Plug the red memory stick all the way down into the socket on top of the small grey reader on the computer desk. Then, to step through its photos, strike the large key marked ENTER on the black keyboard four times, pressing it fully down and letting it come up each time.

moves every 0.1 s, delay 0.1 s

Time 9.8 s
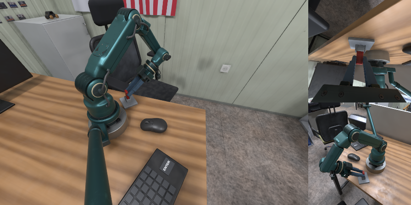C545 R469587353432561459551500414021

R500501500
hold
hold
R500501500500500500517
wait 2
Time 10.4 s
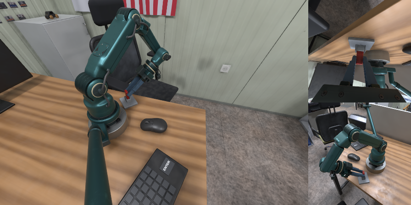C545 R469587353432561460551500414021

hold
hold
hold
hold
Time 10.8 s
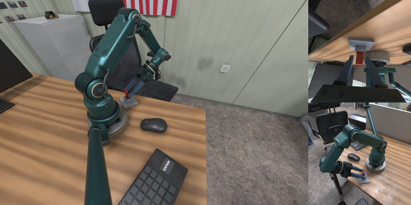C545 R469587353432561460551500414038

R504492502
R508484504
R513476506500504497500
R517475503501509494500
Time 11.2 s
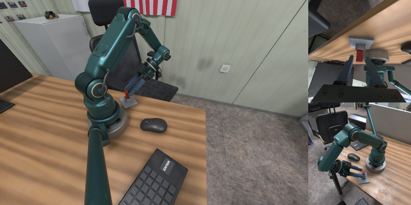C545 R470584354432561460551500414038

R525481488501517489500
R532491471501524486500
R536501454501527484500
R536508445500526484494
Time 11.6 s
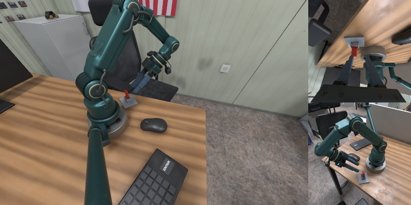C545 R479578349434571475532496405038

R535511440498525484500
R533512437496525484493
R531510435495525483500
R529508433494526482494
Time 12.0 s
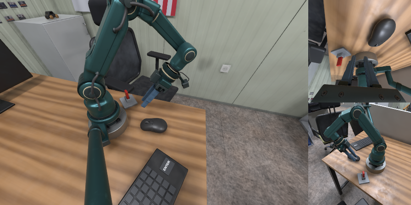C545 R492581328443582494499492400025

R528506433494526481500
R527504432493527480481
R527504431492527480500
R526505431492528480500
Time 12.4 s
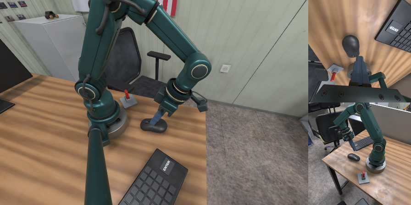C545 R503583303466594505461490408000

R524509434492528480500
R521512440492527480500
R517513453492524483500
R513512467493520486500
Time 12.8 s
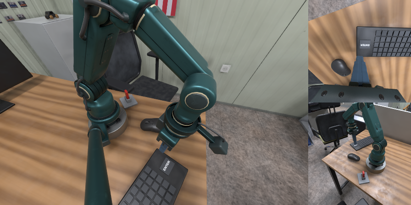C545 R510586282489599504432496427000

R508510482495515490500
R505507491496511493500
hold
hold
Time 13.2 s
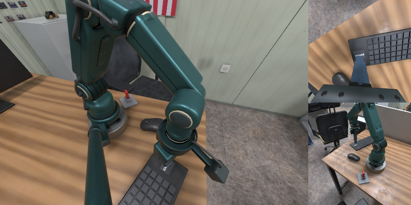C545 R512589277499600500422500437000

hold
hold
R500508500
R500517500500500499500
R500523500
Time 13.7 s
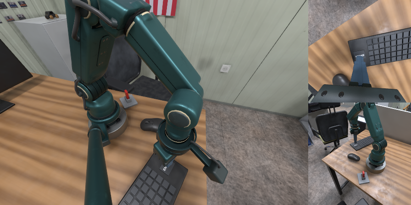C545 R512590277500600500421500438000

R500523500
R500516500
R500507500
R500499500
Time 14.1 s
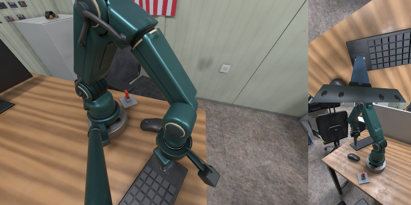C545 R512596277501600500421500438000

R500492500
R500490500
R500494500
R500505500
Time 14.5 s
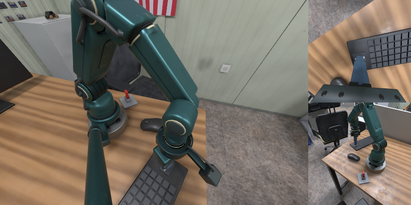C545 R512594277501600500421500438000

R500514500
R500513500
R500506500
R500499500
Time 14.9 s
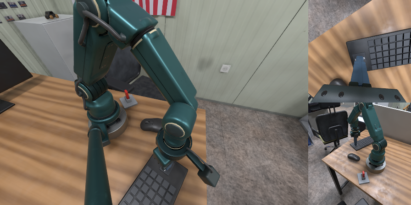C545 R512596277501600500421500438000

R500492500
R500490500
R500494500
R500505500
R500514500
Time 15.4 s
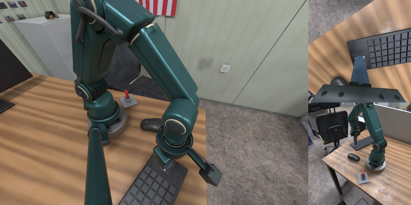C545 R512594277501600500421500438000

R500514500
R500506500
R500499500
R500492500
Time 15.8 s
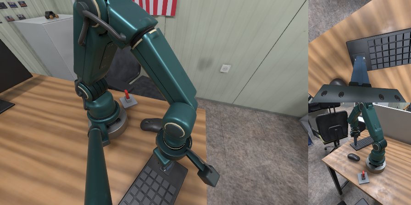C545 R512596277501600500421500438000

R500490500
R500494500
R500505500
R500514500
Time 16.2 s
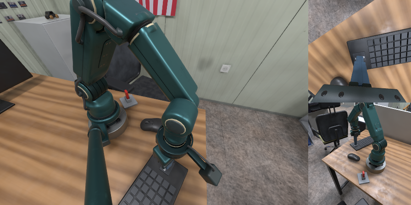C545 R512594277501600500421500438000

R500514500
R501506500
R501499500
R501492500
R501490500
